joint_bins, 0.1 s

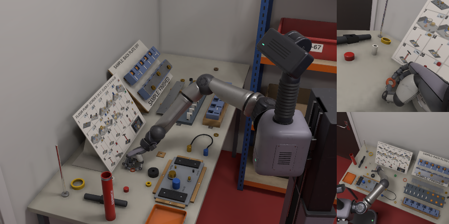R joints 103 39 33 82 38 2 -62, 605 -161 -2, 5 47 -88, 99 -10 0, 10, tips 15 23 90, 15 53 91, 5 37 61, -8 34 54. Torso joints 702. Base. Camera 400 1149 1126, 3 -85 -53, -100 -4 0

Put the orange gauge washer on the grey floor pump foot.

131 128 126 130 129 128 129 0 128 128 128 128 127 128 128 128 128 128 128 127 128 128 128 128
